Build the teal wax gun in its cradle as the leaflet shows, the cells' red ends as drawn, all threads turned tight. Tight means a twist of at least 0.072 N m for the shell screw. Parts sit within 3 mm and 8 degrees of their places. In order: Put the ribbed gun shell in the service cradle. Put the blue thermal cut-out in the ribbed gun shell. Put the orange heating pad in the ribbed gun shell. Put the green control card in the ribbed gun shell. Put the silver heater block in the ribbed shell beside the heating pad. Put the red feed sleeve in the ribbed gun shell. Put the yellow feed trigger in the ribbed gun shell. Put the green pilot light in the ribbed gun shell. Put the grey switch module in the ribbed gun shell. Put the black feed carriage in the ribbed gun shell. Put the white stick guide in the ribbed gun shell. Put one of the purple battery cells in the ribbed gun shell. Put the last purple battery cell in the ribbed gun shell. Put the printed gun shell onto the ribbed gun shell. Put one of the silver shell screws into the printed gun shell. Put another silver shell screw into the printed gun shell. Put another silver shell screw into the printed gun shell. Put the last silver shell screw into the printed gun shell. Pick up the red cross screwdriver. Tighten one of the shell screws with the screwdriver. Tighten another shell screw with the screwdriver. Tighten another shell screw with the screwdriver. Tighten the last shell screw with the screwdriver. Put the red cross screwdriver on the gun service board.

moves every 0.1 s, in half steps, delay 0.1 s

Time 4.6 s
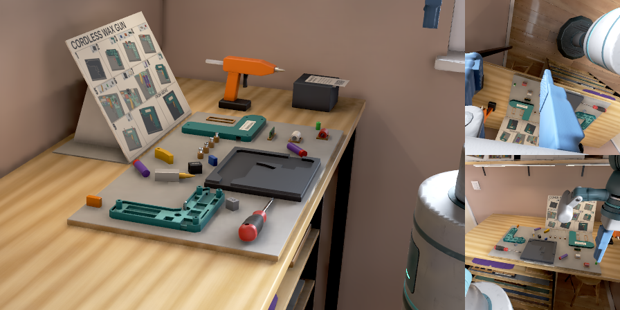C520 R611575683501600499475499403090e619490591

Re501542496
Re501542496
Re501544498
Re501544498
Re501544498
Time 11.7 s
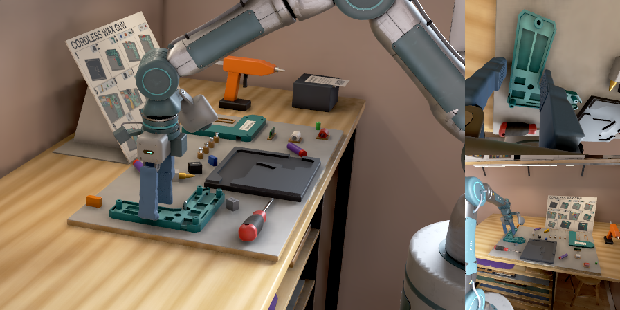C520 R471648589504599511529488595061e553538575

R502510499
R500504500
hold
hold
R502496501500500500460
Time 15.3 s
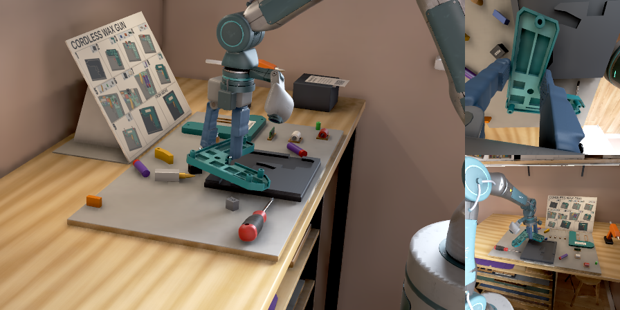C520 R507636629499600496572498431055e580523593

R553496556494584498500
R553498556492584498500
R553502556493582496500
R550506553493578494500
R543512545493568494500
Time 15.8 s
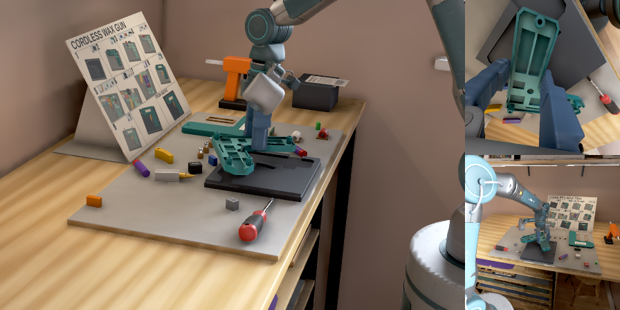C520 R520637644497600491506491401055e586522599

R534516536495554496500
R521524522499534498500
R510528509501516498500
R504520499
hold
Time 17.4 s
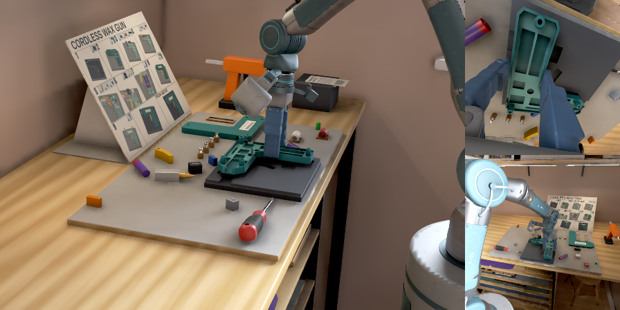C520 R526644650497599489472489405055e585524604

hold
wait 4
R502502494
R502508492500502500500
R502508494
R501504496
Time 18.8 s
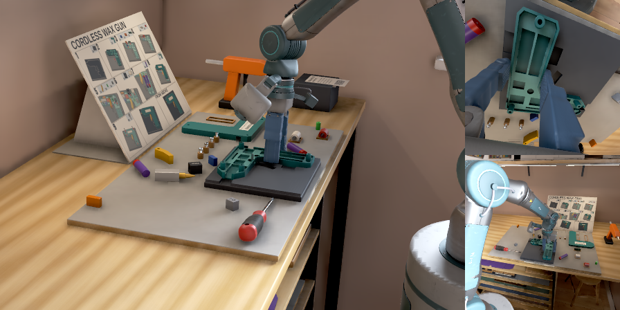C520 R526647650497599489471489405055e584525604

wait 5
R503498497
R501500496
hold
R501498496500500500510
R501498496500500500505
hold
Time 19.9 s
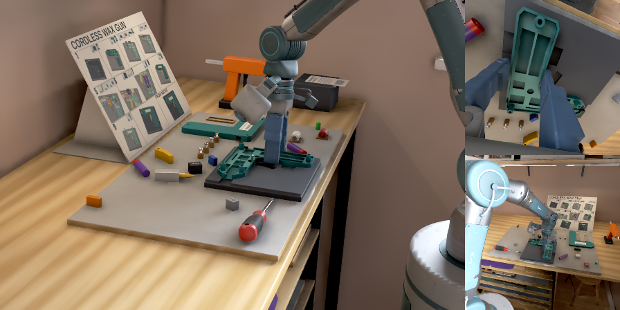C520 R526647649498599489471489405055e584525604

hold
hold
hold
R502490499
R501482498
R501470498
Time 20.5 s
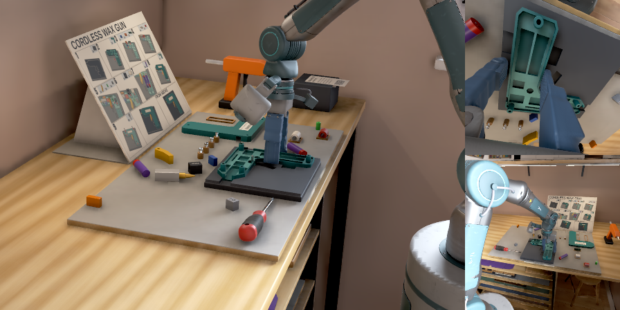C520 R526646649498599489471489405060e584525604

R499462498500494500460
R487460501504466499460
R472462505507434498460
R461474506509414496465
R459482507507408496500
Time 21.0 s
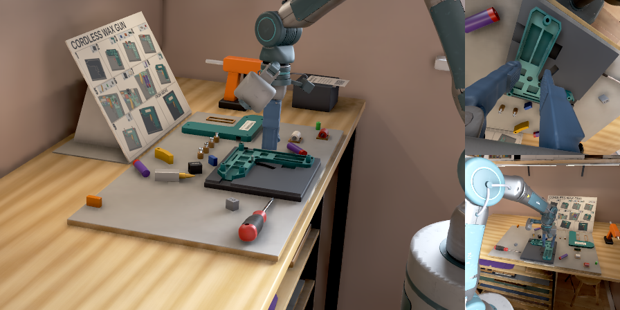C520 R522638650501600492501492400020e583524602

R460490508507406496500
R460492508506406493500
R461494506505406491500
R459496507503408488500
R460498508501408488500
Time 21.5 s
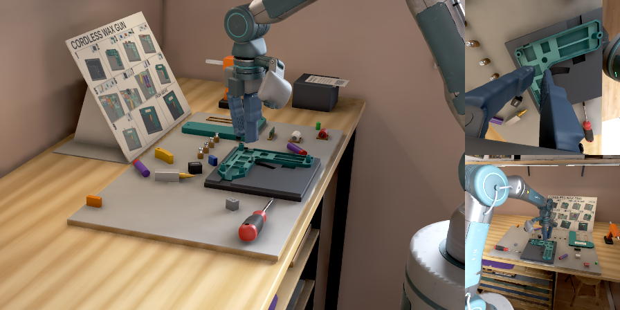C520 R512636653510600501574493433015e574529603

R460500510500408485500
R460504508496408484500
R460506508495408482500
R463510506494416484500
R467510507496424484500
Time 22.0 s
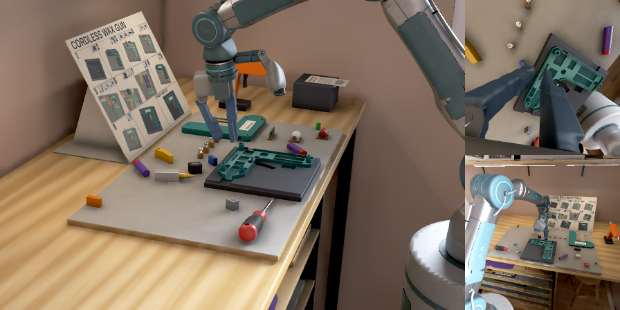C520 R501637656519598509598480507015e563537604

R472512505496436486500
R479516502495448488500
R487520503496466493500
R492522500499480496500
R496514499
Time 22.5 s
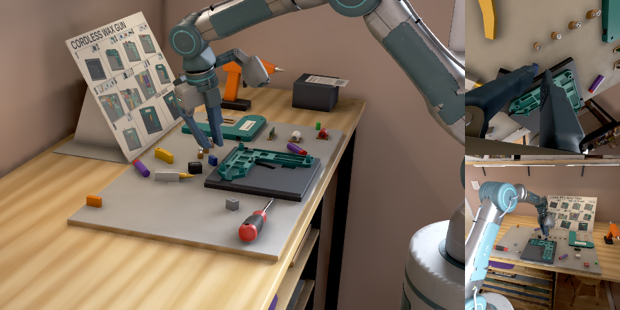C520 R495642657524596514582472551015e556543605

hold
R502498499
hold
hold
hold
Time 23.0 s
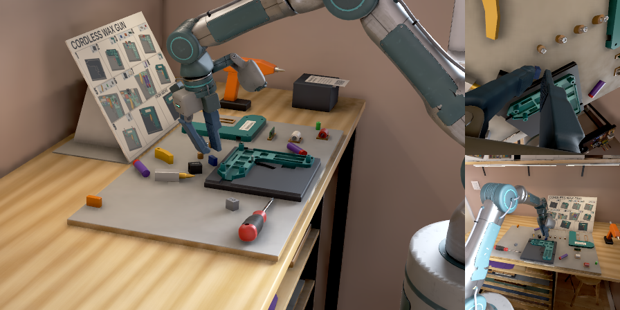C520 R494644657524596515581472552015e556543605

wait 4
R504508501500498500500
R508520502
R508528502
R504524499
R501516498
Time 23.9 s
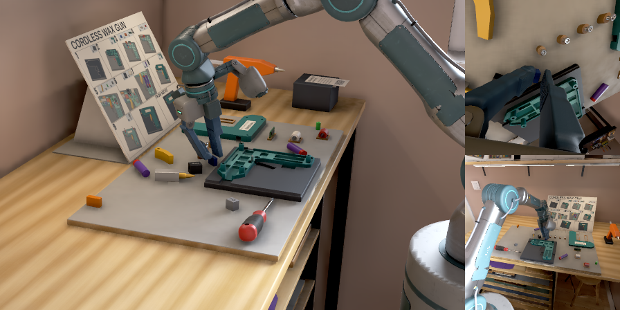C520 R495649658524596515580472553015e555545606

R499510498
hold
hold
hold
R503498497499500502485
hold
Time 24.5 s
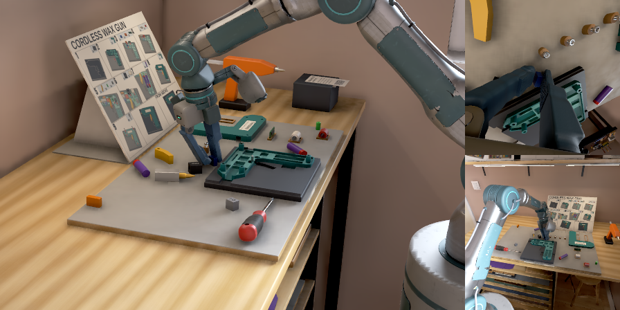C520 R495651658524596515580472553015e555545606

R502496499
hold
hold
hold
hold
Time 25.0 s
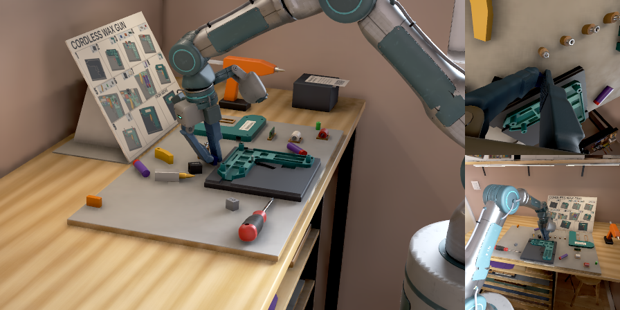C520 R495650658523596515580472553009e555545606

hold
R501490498
R501480496
R501466496
R503460497502506501500
R507460491507536510500
R511464484513570520500
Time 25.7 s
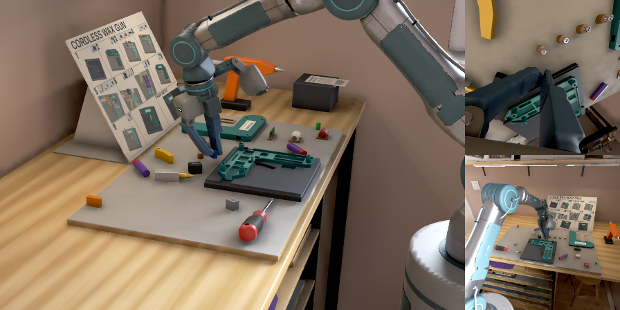C520 R495644657523596515582472550009e557542605

R514472479516590525500
R512482478513596527500
R512490478511598526500
R514490479509598527500
R514490479507598527500
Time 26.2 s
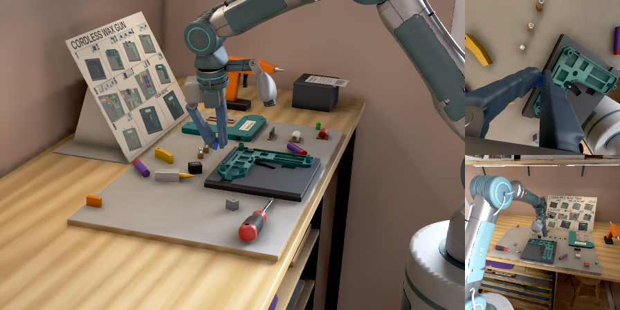C520 R498640653513598513595491471009e566534601

R514492479505598526500
R514494481503600526500
R514494481501600525500
R514494479499600527500
R512494478497600526500
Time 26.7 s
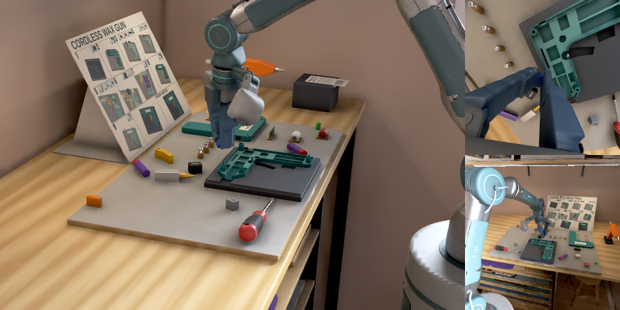C520 R501638648501599512539511408009e574527597

R512496478493600525500
R512496478491598525500
R514498479489598524500
R514498479487598523500
R514498479485598523500
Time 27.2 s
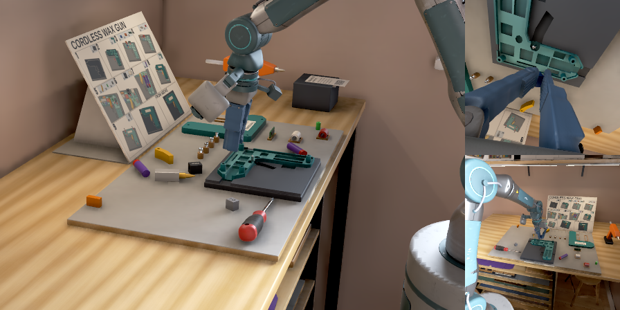C520 R504638643489599510452504412009e581523594

R512498478483598524500
R514498479481596524500
R514500481480594521500
R513500483478588519500
R511502482479578517500
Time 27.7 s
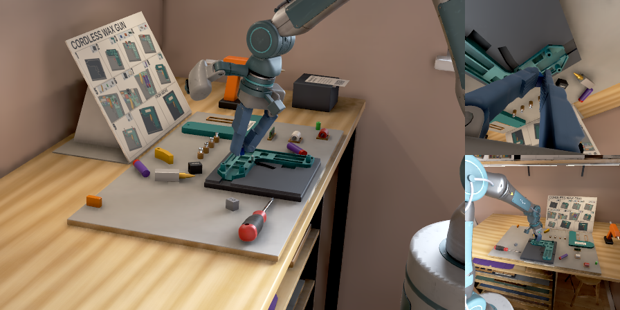C520 R507639638478597509404480479009e587519591

R509502484481564516500
R508504488486550513500
R504512493492532508500
R504520495495516503500
R503516497
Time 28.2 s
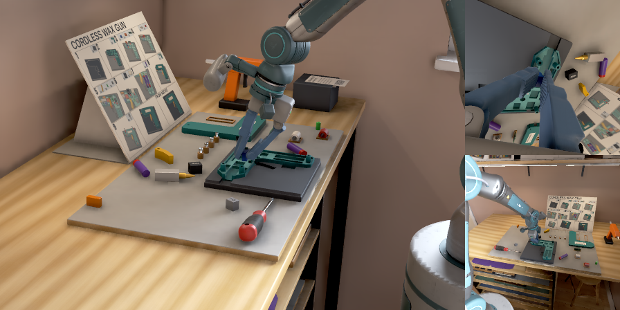C520 R509641636471595508408470526009e589519590

hold
hold
hold
hold
hold
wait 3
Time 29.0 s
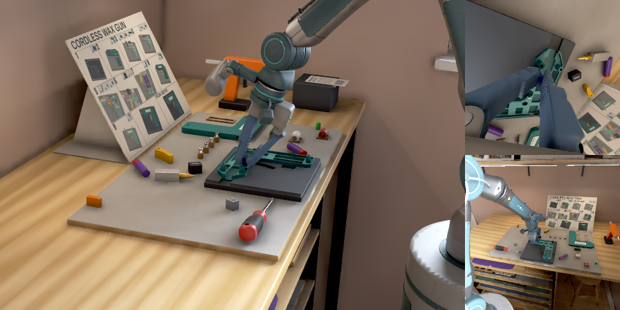C520 R509643636472596508408470527009e589519591

hold
R499504498500500508500
R498508499501500513500
R500508500
R502504501501500504500
R502504499
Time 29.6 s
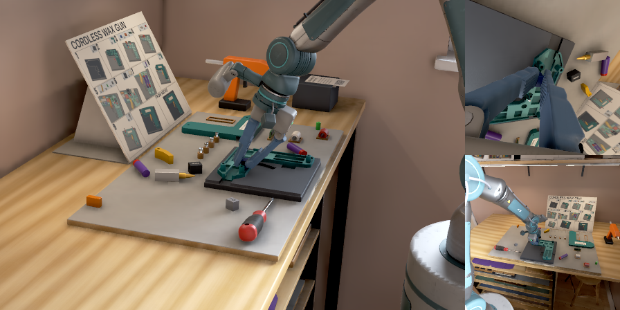C520 R508645636466594508410465527009e589519591

R502504499
R501504498
hold
hold
R502498499
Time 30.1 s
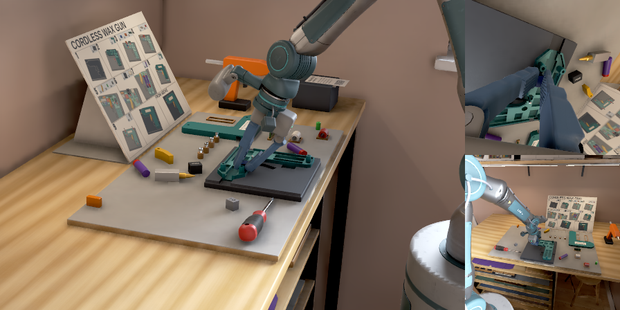C520 R508646636466594508410465527009e588519592

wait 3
R501498498
hold
hold
R501498498500500500510
R501498498500500500504
hold
hold
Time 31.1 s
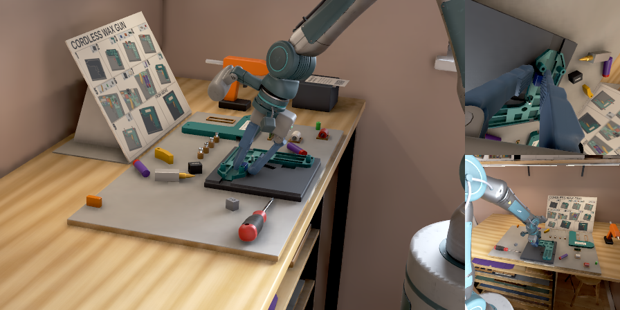C520 R508646636466594508410465527015e588519592

hold
hold
hold
hold
R500490500
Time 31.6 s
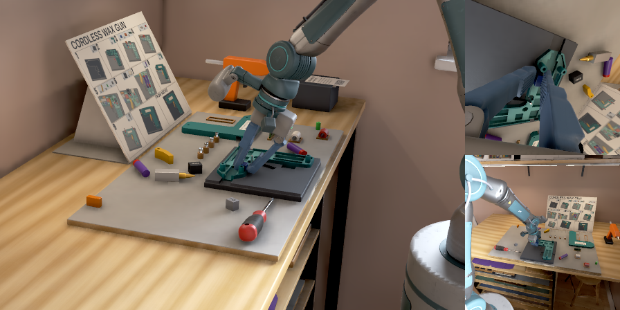C520 R508646636466594508410465527013e588519592

R500482500
R500470500
R497462495500496500503
R474458480501484496500
R444462462504466493500
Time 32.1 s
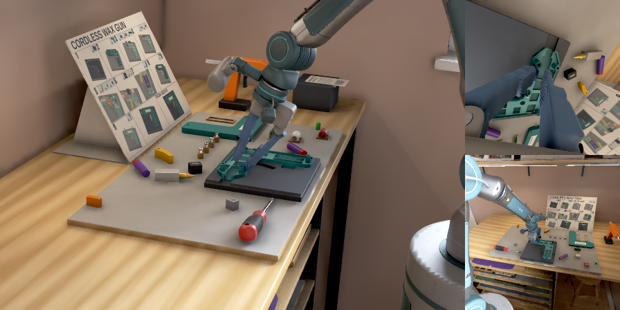C520 R505638634467594506408466520016e590518590

R416476443505448489500
R398488432506438487500
R391496428503432488500
R389496428503430490500
R389496428500428494500
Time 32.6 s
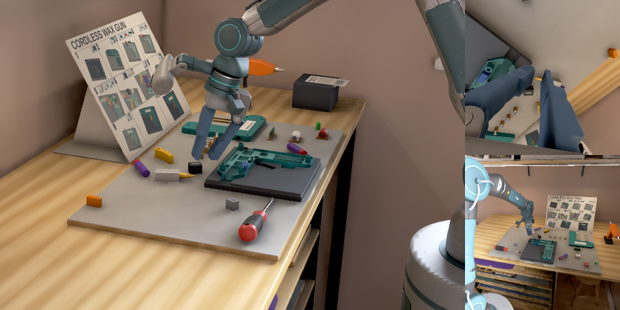C520 R481636619476597495407476472016e573526590

R390496426499428496500
R390498426496430499500
R391498428496430501500
R396502432493434502500
R405508438493440504500
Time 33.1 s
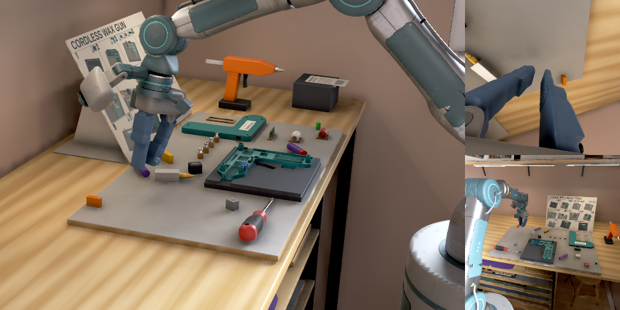C520 R453636601487597482440477423016e550543589

R421516449493450504500
R438524460495460505500
R461530475497474503500
R481528486497488503500
R495516495
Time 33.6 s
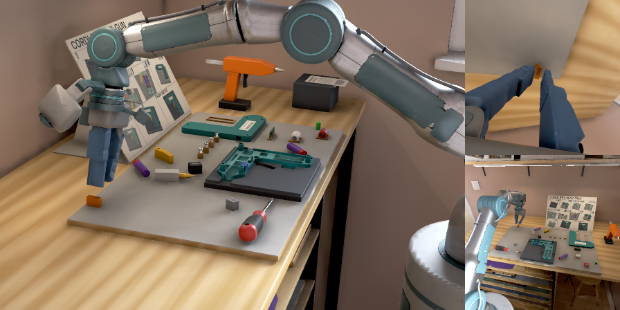C520 R439643592492596475466473410016e536561588

R500504500499500502500
R502498501
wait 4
R504498501
hold
R503496503
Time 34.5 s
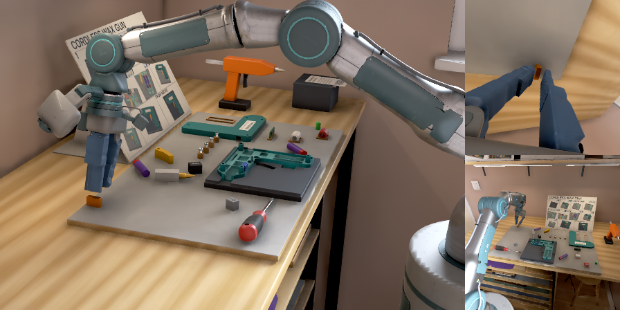C520 R439644593491596474467473410016e536561589

hold
hold
hold
R502498499
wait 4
R502510494
R501524490
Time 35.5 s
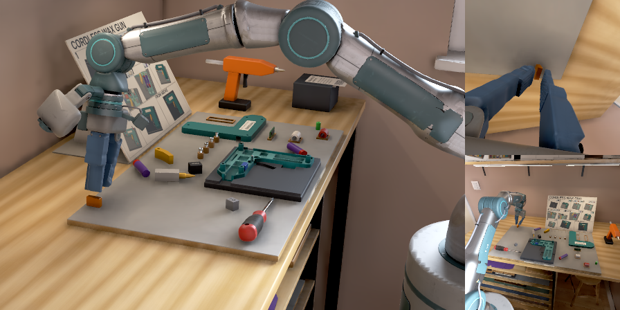C520 R439644593491596474467473410016e536561589

R503530490
R503524497
R504516501
R501510502
R501504502
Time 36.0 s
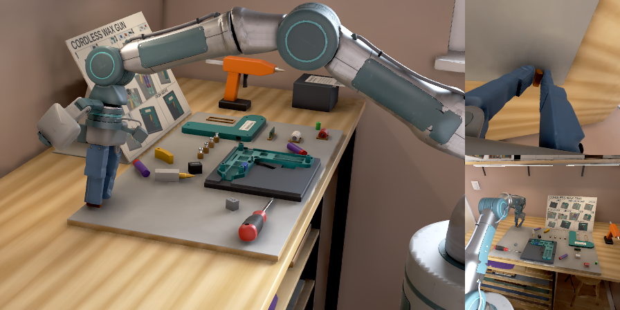C520 R439650591491596474467473410016e535563588

hold
hold
R504498499500500500484
hold
hold
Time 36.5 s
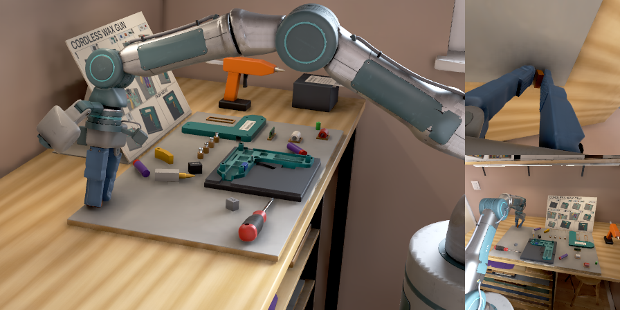C520 R439651592491596474467473410016e535563588

hold
R502496501
hold
hold
hold
R502490499
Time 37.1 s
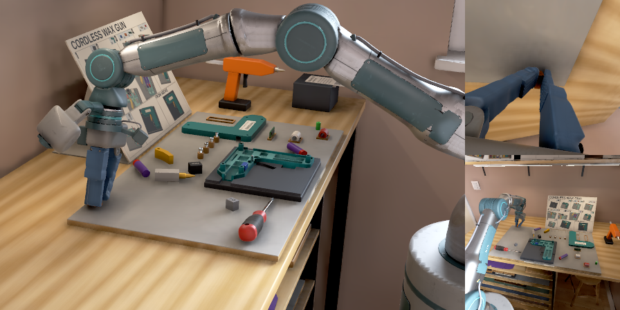C520 R439651592491596474467473410009e535563588

R502480499
R502466499
R508458502500498500500
R524448517502484501500
R547442534506468502500
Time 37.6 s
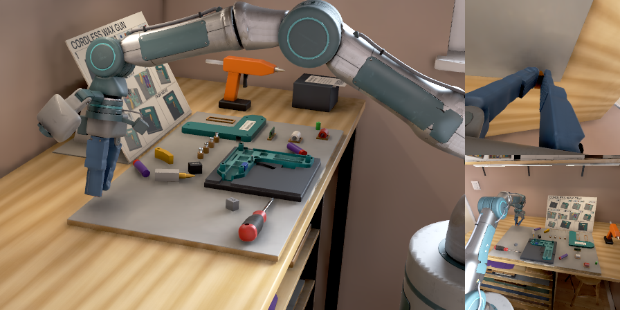C520 R440643593492596475470473408009e537560588

R576450554508448500500
R597464569509434498500
R609482580509424496500
R612492583507420496500
R612498581504420495500
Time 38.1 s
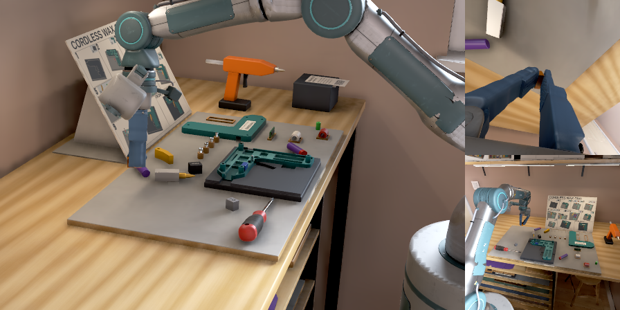C520 R463635610505598480525480405009e548547594

R612498581502420494500
R612498583500420492500
R612500581498420491500
R605502577496426491500
R597506570494432490500
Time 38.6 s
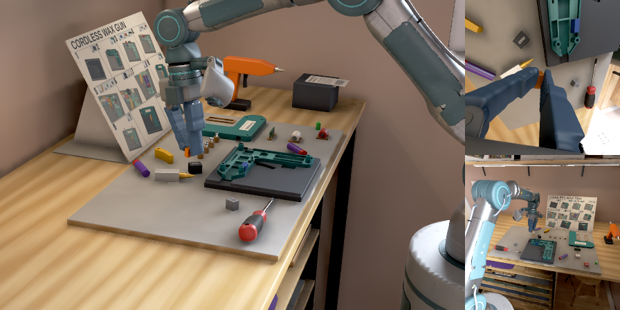C520 R490636630521597487578475443009e558539600

R581514560494442490500
R564522547496454493500
R539528525497474495500
R518530509501488496500
R504520501
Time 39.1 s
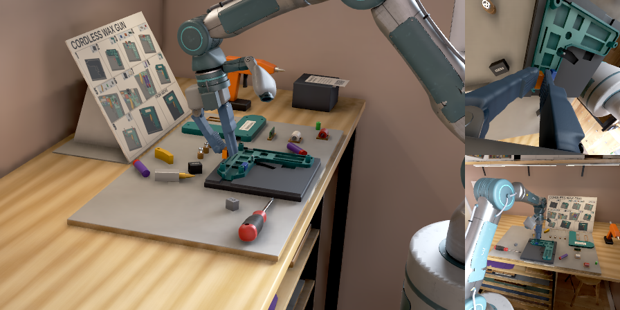C520 R504641640530595491591469473009e560539603

R501506498500500500500
hold
hold
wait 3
R499498496
hold
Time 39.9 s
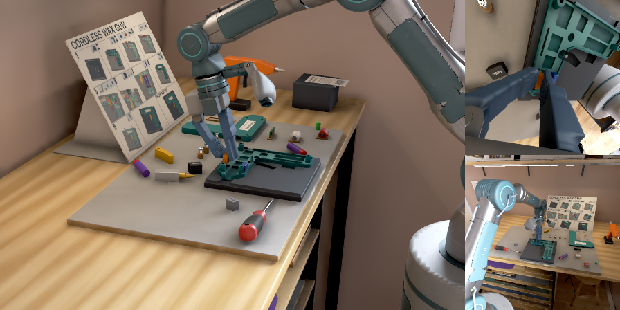C520 R504643640530595491591469473009e560539604

hold
hold
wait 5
R502504499502500501500
R502510499504498501500
R502512499
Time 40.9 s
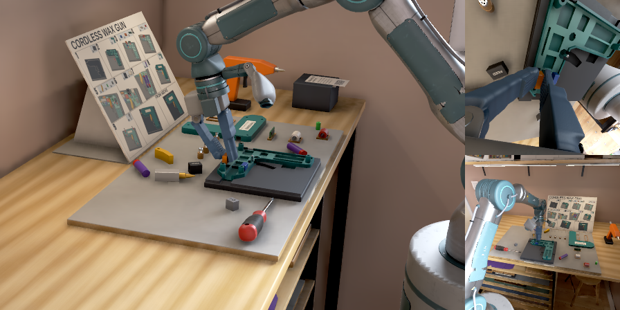C520 R503644640529595492591470473009e560539603

R502508499
R502504499
R502502499
R502502499
R501502498
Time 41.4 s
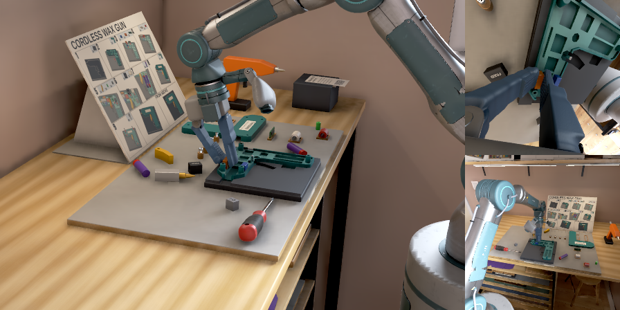C520 R504646640529595493591470473009e559540604

hold
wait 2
R502498499
R504500499
hold
R503498497502500501510
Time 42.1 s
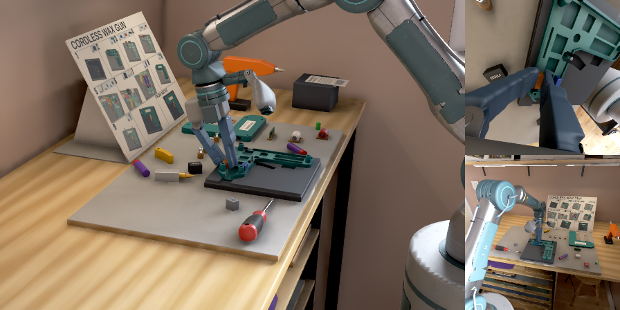C520 R504646640529595493592470473009e559540604

R503498497502500501504
hold
hold
hold
hold
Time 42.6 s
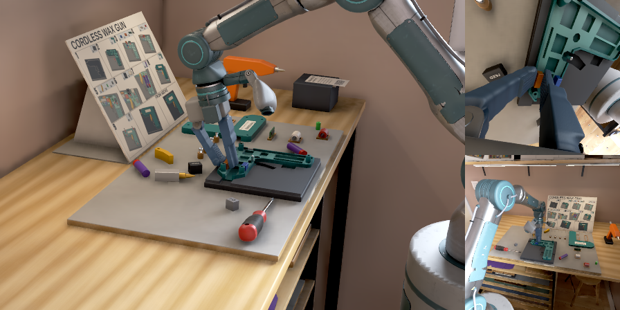C520 R504646640529595493592470473012e559540603

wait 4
R502492499
R502484499
R502470499
R504460501500504500536
R512452524503520503500
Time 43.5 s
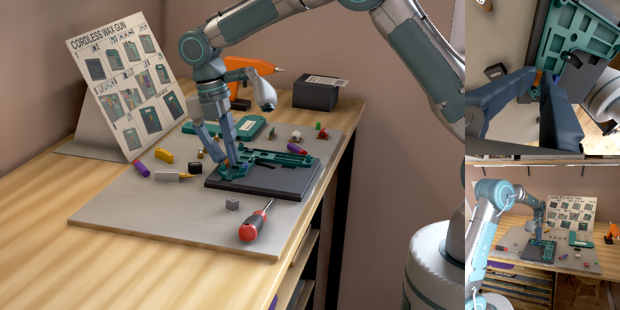C520 R504643640529595493592470473013e561538603

R524454554509540507500
R538464587512562508500
R545478606514576510500
R548490617514586510500
R550494618512588510500
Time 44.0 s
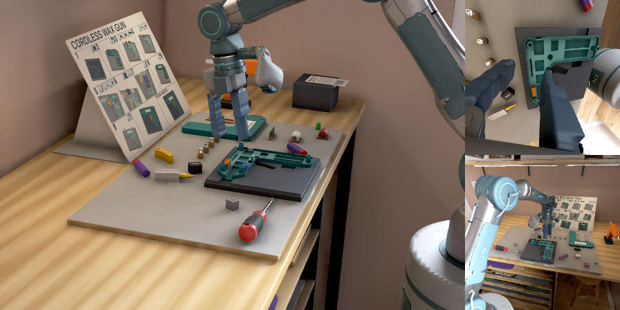C520 R512635659519598490570479432049e570536611

R550498618510588509500
R550498618506586508500
R548500611504582507500
R544506602502576507500
R537514583500564506500
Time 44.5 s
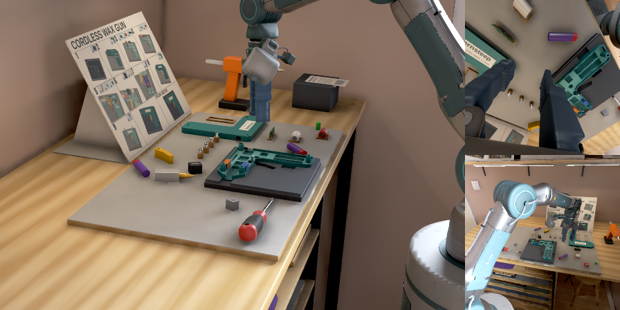C520 R524635688504599487504487401049e578541627

R527520566499550504500
R518526540499532502500
R509526521501518502500
R505516505
hold
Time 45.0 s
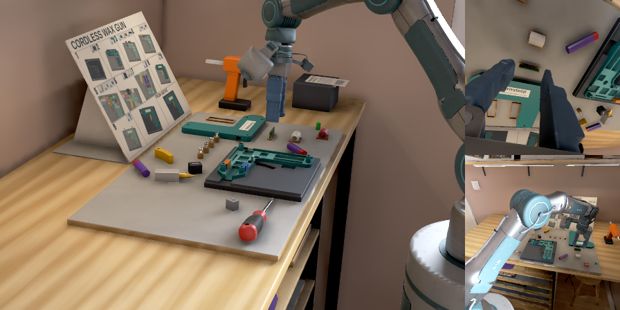C520 R529641701496599486471486405049e580546634

hold
hold
hold
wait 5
R501512496
R500524494
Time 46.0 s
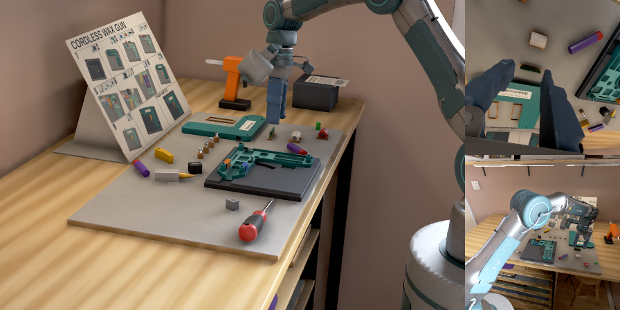C520 R529643701496599487472486405049e580546634

R500530494
R501522496
R502516499
R502510499
hold
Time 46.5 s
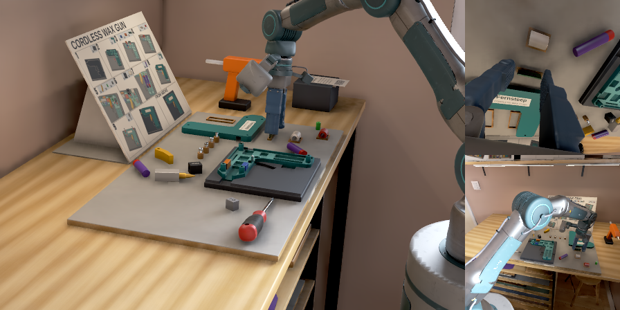C520 R529648701496599486472486405049e579548635

hold
hold
R501498498500500500488
hold
hold
hold
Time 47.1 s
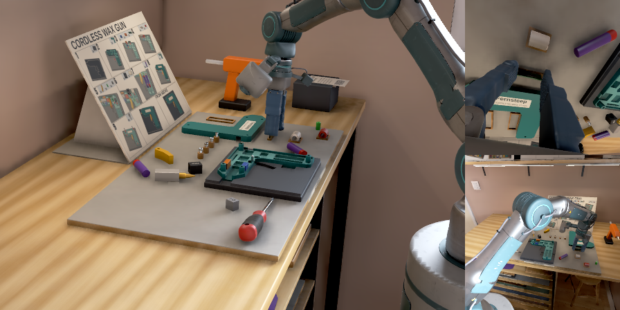C520 R529649701497599486472486405043e579548635

hold
R503496497500500500492
hold
hold
hold
R501490498
